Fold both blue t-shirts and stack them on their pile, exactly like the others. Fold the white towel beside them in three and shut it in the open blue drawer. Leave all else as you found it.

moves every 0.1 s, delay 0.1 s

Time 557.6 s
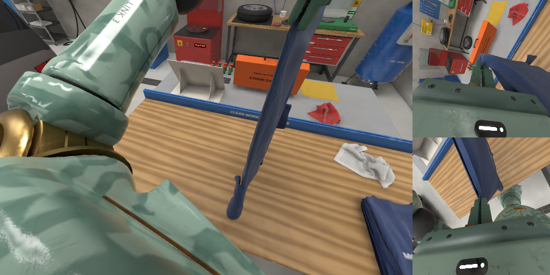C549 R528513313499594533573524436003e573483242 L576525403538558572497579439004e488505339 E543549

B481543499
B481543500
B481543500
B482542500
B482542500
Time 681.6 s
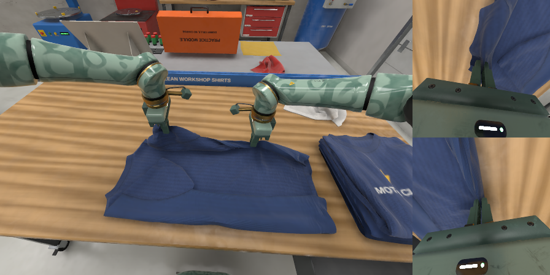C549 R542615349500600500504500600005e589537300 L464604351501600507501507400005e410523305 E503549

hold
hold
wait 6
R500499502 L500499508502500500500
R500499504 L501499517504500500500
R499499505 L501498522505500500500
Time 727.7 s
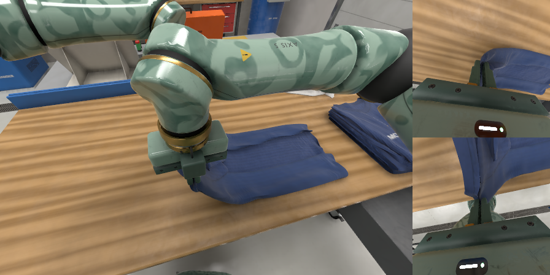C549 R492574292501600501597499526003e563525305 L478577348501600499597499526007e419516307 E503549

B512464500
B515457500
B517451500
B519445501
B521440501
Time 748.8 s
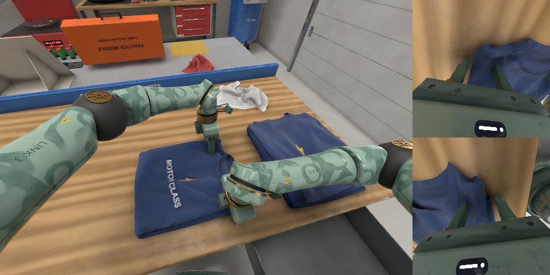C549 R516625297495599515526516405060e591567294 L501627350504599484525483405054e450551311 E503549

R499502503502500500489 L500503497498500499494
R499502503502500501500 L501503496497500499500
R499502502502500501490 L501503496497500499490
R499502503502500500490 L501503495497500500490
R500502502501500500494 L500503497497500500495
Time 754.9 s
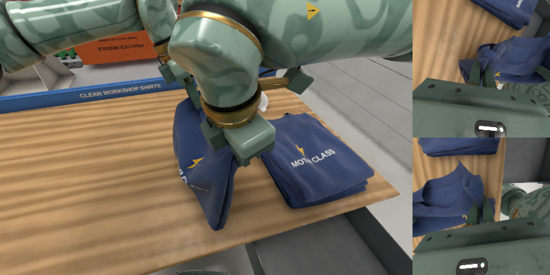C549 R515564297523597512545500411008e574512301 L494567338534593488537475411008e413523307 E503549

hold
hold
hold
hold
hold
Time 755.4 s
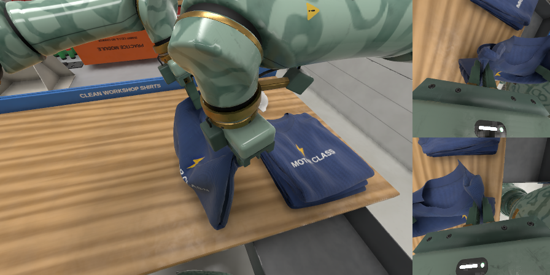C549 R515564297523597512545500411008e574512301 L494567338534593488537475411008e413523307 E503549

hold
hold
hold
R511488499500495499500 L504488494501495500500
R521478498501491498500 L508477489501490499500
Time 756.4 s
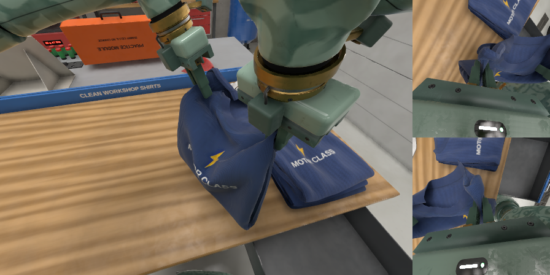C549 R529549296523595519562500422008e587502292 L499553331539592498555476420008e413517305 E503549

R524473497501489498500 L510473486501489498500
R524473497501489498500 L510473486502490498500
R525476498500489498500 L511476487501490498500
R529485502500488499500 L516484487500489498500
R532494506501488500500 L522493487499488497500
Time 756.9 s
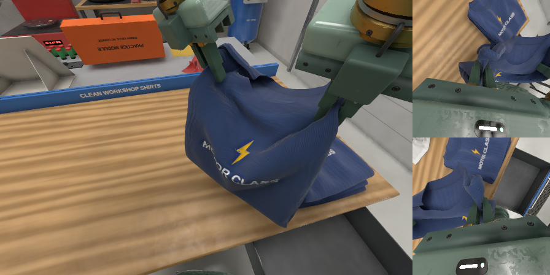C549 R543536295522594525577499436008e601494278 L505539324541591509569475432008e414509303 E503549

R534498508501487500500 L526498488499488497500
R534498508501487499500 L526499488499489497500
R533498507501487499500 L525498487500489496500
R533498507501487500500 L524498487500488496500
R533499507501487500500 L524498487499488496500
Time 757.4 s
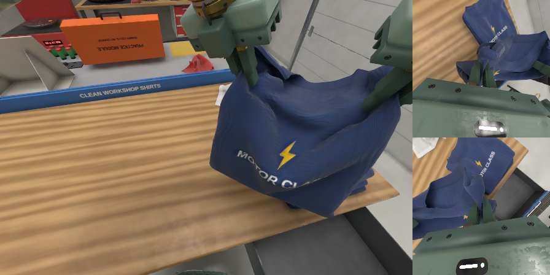C549 R561535300515594532590500456008e618500264 L519538317544588517580471448008e424506304 E503549

R533499507501487499500 L525499488499488496500
R533498507501487499500 L525499488499488497500
R533498508501487500500 L524498487499489497500
R533498507501487500500 L524498487499489496500
R532499507501487499500 L524498487500489496500
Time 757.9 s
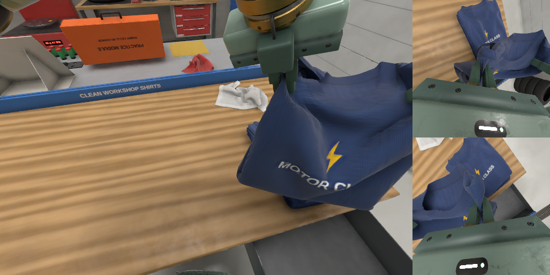C549 R579534304508593536598500478008e630511249 L532538311544586525587465467008e436503304 E503549

R530500506501488499500 L526500487500489497500
R528502504501489500500 L527502487501490497500
R527503504502489500500 L528503486502491497500
R526503504502489500500 L528503486502491497500
R526503504501490500500 L527504486501491497500
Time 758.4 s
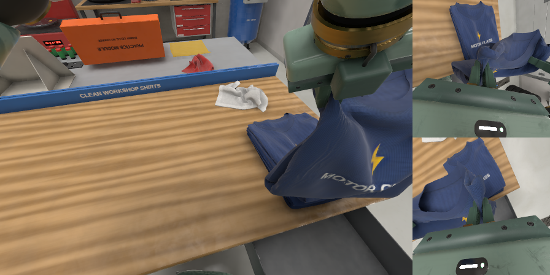C549 R595535307500592539600500499008e635521240 L547539304543583535590461483008e451500301 E503549

R526503504501490500500 L527503486501491497500
R526503504502490500500 L527503486501491497500
R527503503502489500500 L528503486502491497500
R527503503502489500500 L528503486502491497500
R524503503502490500500 L525503487501491497500
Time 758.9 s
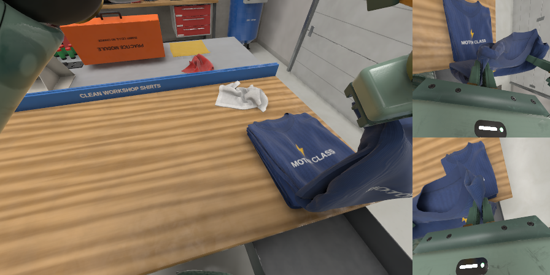C549 R610538309492591540598500519008e637529234 L562541297540580545590457497007e469498294 E503549

R515501502 L515502492501494498500
hold
hold
R498499500500499499500
hold
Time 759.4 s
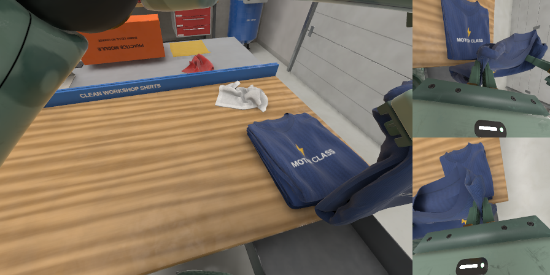C549 R616538310490591541597500525008e637531232 L568541294539579548589455502007e478498289 E503549

hold
hold
L499499499
hold
hold
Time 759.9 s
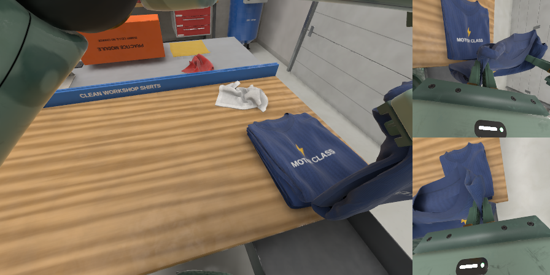C549 R616538310490591541597500525008e637531232 L568541294539579548589455502007e477498289 E503549

hold
hold
hold
hold
hold
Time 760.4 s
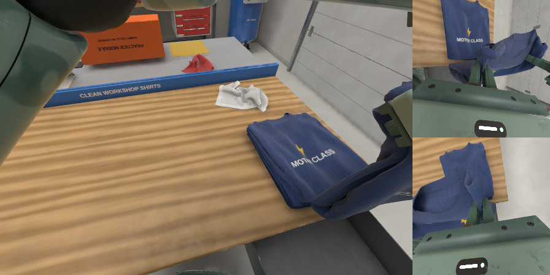C549 R616538310490591541597500525008e637531232 L568541294539579548589455502007e477498289 E503549

hold
hold
hold
hold
hold
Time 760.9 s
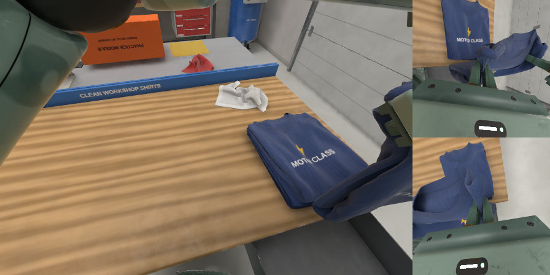C549 R616538310490591541597500525008e637531232 L568541294539579548589455502007e477498289 E503549

hold
hold
hold
R498503505501500500500 L498503505
R496506510 L496506510501500500500
R495507513502499501500 L496507513
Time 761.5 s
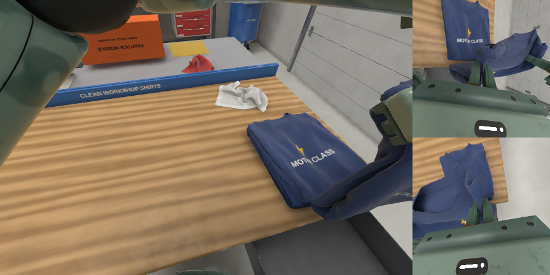C549 R615539312490591541597500525008e637531232 L567542296539578548589455502007e477498290 E503549

R495509512 L496509512501500500500
R497515509 L497515509
R498521507502500500500 L497520507501500500500
R498524506 L497523507501499500500
R497523506 L498523507501499500500
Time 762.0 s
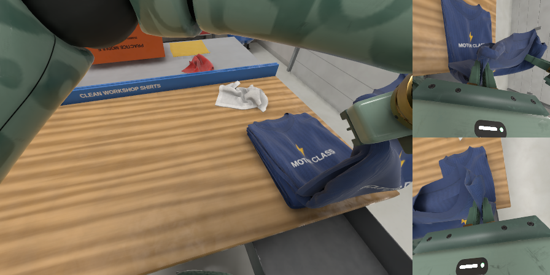C549 R613548317489589543597500526008e637532233 L566551301539578550589455501007e475502293 E503549

R497519509501500501500 L497520510501500500500
R496516513502500501500 L495516513501500500500
R495515515 L495514515501500500500
R495514515 L495514516501500501500
R495514515502499500500 L495514516
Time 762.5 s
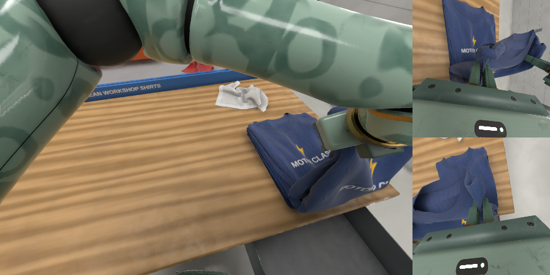C549 R611558324488589545597500525008e637533233 L564561308538577551590456500007e474507297 E503549

R496514515 L495514516501499500500
R496514515502500500500 L495514515
R496513514 L496513514501500500500
R497508509 L497508509501500500500
hold
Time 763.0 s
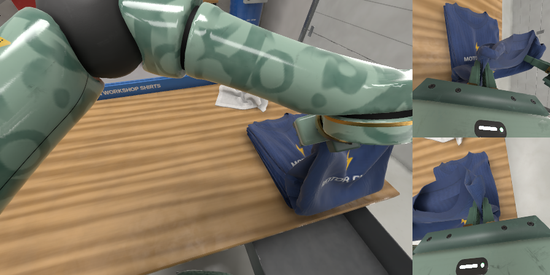C549 R609565332488587547597500526008e636532238 L562569316538576553590456499007e471513300 E503549

hold
hold
hold
hold
hold
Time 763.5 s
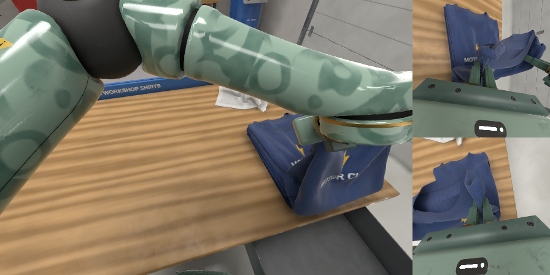C549 R609565332488587547597500526008e636532239 L562569316538576553590456499007e471513301 E503549

hold
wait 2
R498505506 L498505506
R496511512501500500500 L496510513501499500500
R495513516 L495512517
R496513515 L496512516501500500500
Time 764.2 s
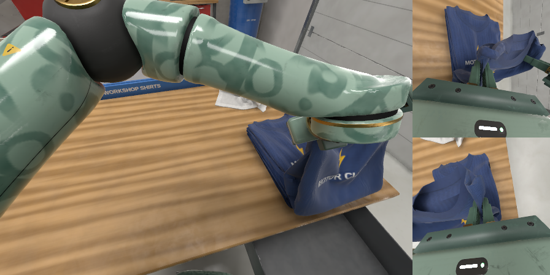C549 R608569336487587547597500525008e636531241 L561572320537575554590456499007e470515302 E503549

R496512514501499500500 L495512515
R496512514502499500500 L495512515501500500500
R495512515 L495512515501499500500
R495512515501500500500 L496512515501499500500
R496512515 L496512515501500500500
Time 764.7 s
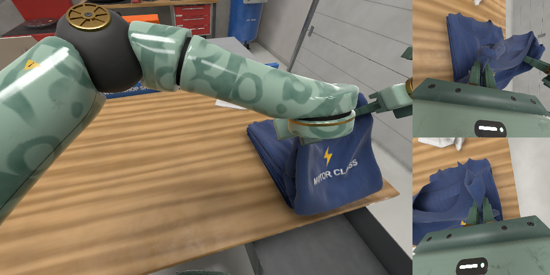C549 R606575345487586549597500526008e634531248 L559579329537575555590457498007e468520304 E503549

R496513514501500500500 L495512515502500500500
R495514515502500500500 L495514516
R495515516 L495515517
R495516516502499500500 L495516517501500500500
R495516516 L495515517
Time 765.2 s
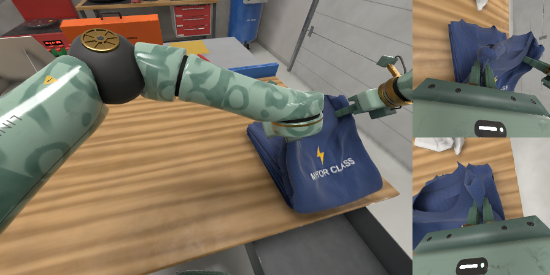C549 R604583353487585550597500526008e632531256 L556587338537574557590457497007e466526306 E503549

R496515516502500500500 L495515516501499500500
R496515517 L495515517502499500500
R495516517501500500500e492503516 L495516517
R495516516502500500500e492502515 L495516516501500501500
R496514514 L495514514
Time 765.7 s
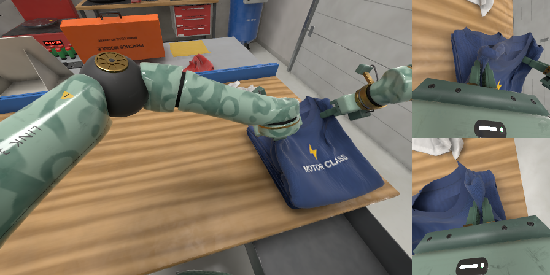C549 R601592363486584552597500526008e628533265 L554596347536573558591458497007e465533307 E503549

R496512511502499501500 L496512511502500500500
R497512510 L497512511
R497512510502500500500 L497513511502499500500
R497512510502500500500 L497512511
R497511510502500500500 L497511509501500500500
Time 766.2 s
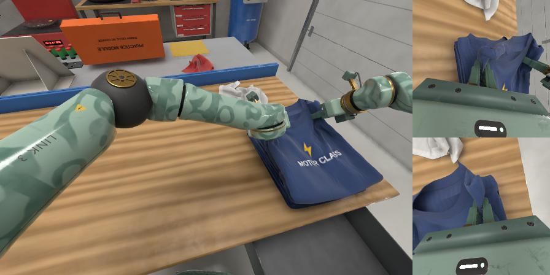C549 R599600369485583554597500526008e624537271 L552603353536571560591459495007e465539308 E503549

R498506506 L498506506501500500500
hold
R500500500
hold
hold
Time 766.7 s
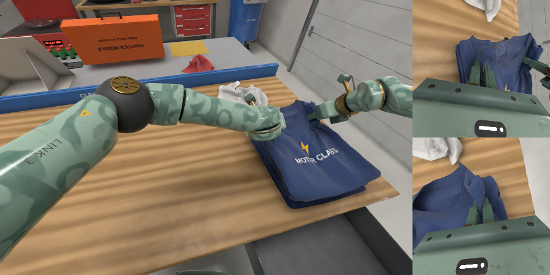C549 R599603372486582555597500525008e623539274 L551606356536571561591459495007e465542308 E503549

L499500500
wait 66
L500500500
R499503502501499500500 L500504502501500500500
R499508505 L500508505
R500510506501500500500 L499510506
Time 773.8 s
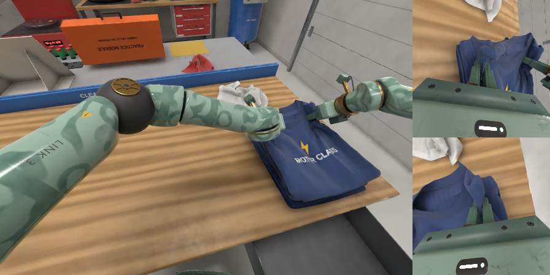C549 R599604373485582556597500526008e622540274 L551608357536570561591459494007e465544307 E503549

R500510506502500501500 L499510507501499501500
R499510507 L499510506
R500510506 L500509506
R499507504 L499506504501500500500
R499505502 L499503502
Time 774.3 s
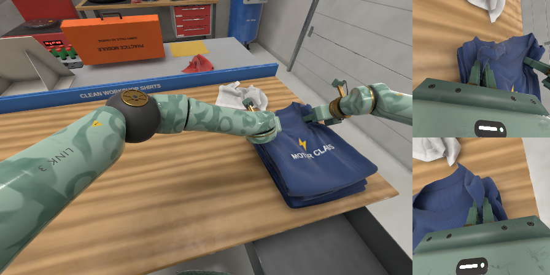C549 R599608376484581557597500526008e621542277 L551612360535570562591460494008e467547307 E503549

hold
hold
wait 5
R502504502500500500510 L497501501499499501510
R504505503500500500515 L495501501498499501516
R505505503499500499500 L494501501
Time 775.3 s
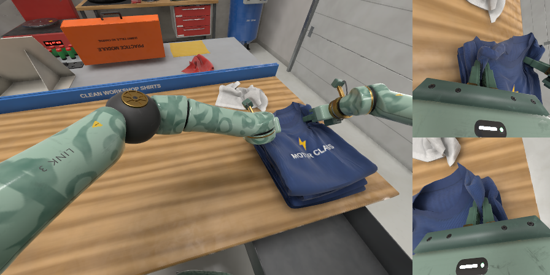C549 R599608376484581557597501526008e620543277 L551612360535570562591460494011e467547307 E503549

R505504503499500499526 L495500500499500501511e497494502
R506504503 L494500499499499501500
R506504503499500499514 L495500498498499501512
R505502501 L494500498
R504502501499500499512 L494500499499500500512
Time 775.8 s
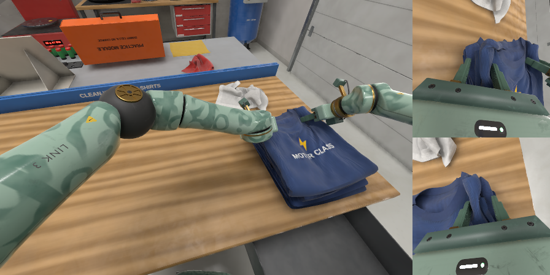C549 R602609377485582555597500526046e619543278 L548612359533572561592461496046e465545307 E503549

R506503502 L495500500499499500500
R505502502499500499500 L496499499498499501500
R504495500497500499500 L497493498497500501500
R503489499496500499500 L499486498496499501500
R502484499496500498500 L500483498495499501500
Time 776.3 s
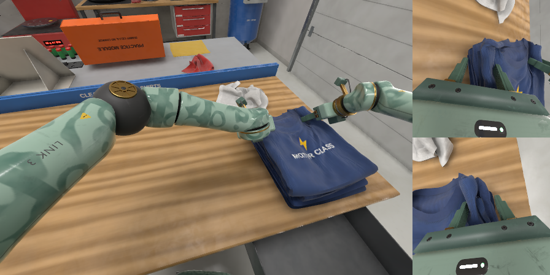C549 R604608377485584552596501526058e618542279 L545610358532575558592462499058e462542308 E503549

R502482498496500498500 L500482497495499501500
R501482498495500498500 L499483497495499501500
R500482498495501499500 L499483497495499501500
R500482499495500499500 L500483498495499500500
R501483499496500499500 L500483498495499500500
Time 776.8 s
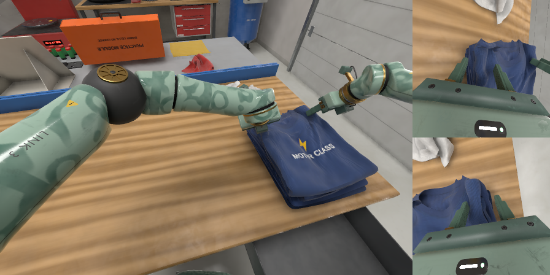C549 R605600377488588546597500526058e617537281 L545602357529580552593463504058e462537308 E503549

R500490499498500499500 L500490498
R500496499 L500496499
R500499499
hold
hold
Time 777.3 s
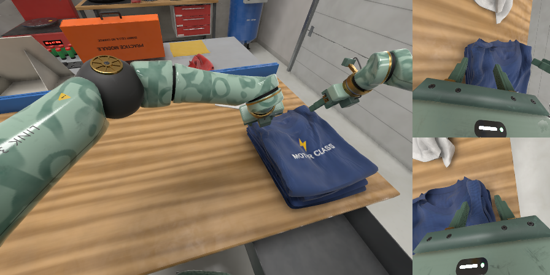C549 R605595376489590543597500526058e616535281 L545598357529582549593464506058e462535308 E503549

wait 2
R491501499499499503483 L507502504500501498482
R482503498498497506465 L515503507501502496465
R479503498498497507500 L519504508502502495500
R479503498498497506484 L519504509502502494485
R478503497498497506500 L519504509502502494500
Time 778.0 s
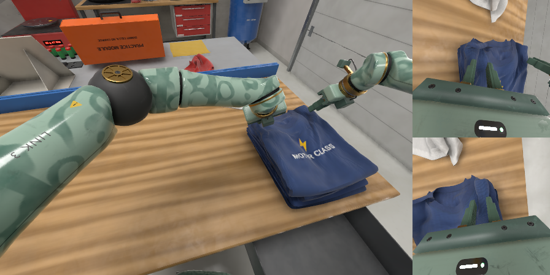C549 R599596376481590540596507529023e615536282 L551599359534580549591459504023e466538307 E503549

R479504497498497507500 L517505508502502494500
R487509498498497506500 L512510505501502496500
R494515499499497505500 L506516503
R497519500499498505500 L502518502
R499518500499498504500 L500518501
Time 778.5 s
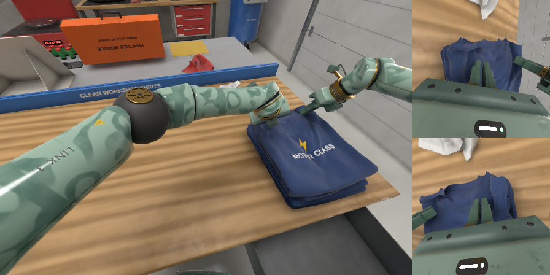C549 R591601375470588536592518534005e613540284 L558604363541577549588452500007e472546304 E503549

R506511502 L493511498499499502500
R514504504499500500500 L485504496498498504500
R518500504 L481500494498497505500
R519500505 L480500494498497505500
R517500505499500499500 L482501495498498505500
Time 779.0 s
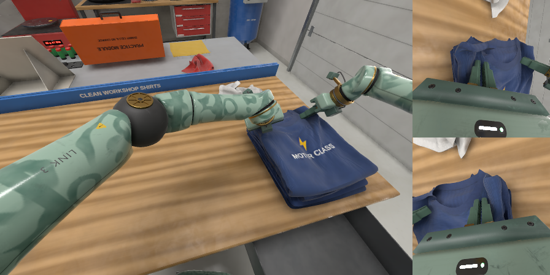C549 R596606377466588534591522535005e610544287 L553609362537579549590457503007e470547305 E503549

R515500504499500498500 L484501496498498504500
R515500504500501498500 L485500496498498504500
R515500503500501498500 L486500496498498504500
R515500504500501498500 L487500495497498504500
R513498503500501498504 L487499495497498504503
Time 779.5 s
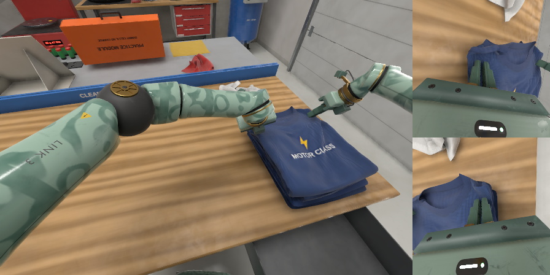C549 R605607379468589533592521534005e603546292 L545610360528583547593464508007e464544308 E503549

R508492500499501498500 L491493495498499503500
R505487497499501497504 L496486495498499502505
R505484496499501496500 L498483494498499501500
R504483496499501497500 L499483494498500501508
R503483497499501497500 L498483495498500501500
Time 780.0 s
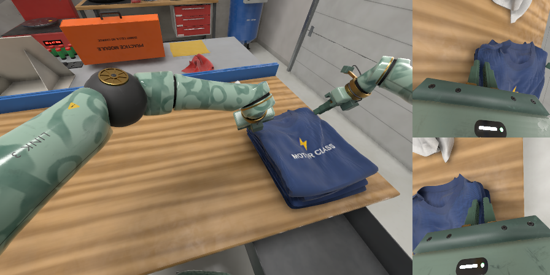C549 R609602379473591532593517532012e603543293 L540605358523587544594469512012e462539309 E503549

R503483496499501497505 L498484495498499500500
R504483496499501497500 L499484494498499500500
R504483496499501497503 L499483494498500501505
R503484496499501497500 L498483494498500501500
R503484496499501497500 L498485495498499501500
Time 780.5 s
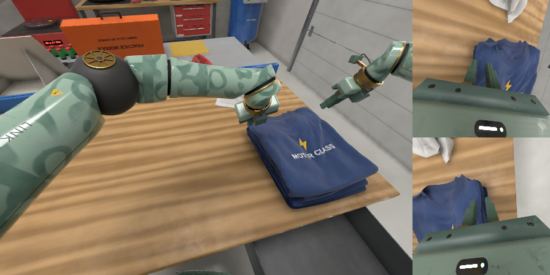C549 R611593377479593531595512530020e607537290 L540597355522588541594470514020e461533309 E503549

R502490497 L499490497
L500496499499500500500
R500499500
hold
hold
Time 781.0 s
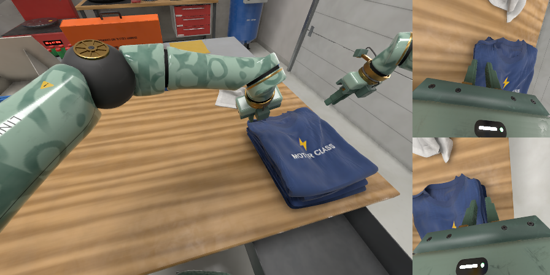C549 R612589376481593530595510529020e608534288 L539592354521590539595471515020e460530309 E503549

hold
R499499496 L491498496500502501500e492494502
R497497492500501500500 L481497493499504502503e481490504
R496495488500502500500e514491486 L475496492498504502500e475490505
R495496487500503500503 L474496491498505502500
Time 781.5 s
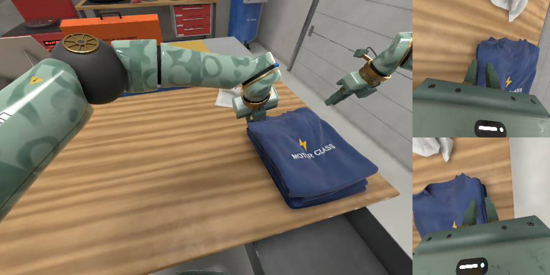C549 R612589375482593530595510528020e611533286 L535592352521590538595473512021e456528309 E503549

R495496487501503500500 L471496490498506503500
R495496485501502500500 L468496489497506503500
R495494484500502500500 L466495489497506503500
R494494483500503500503 L464494488497507504503
R494494483501503500500 L461494487497507504500
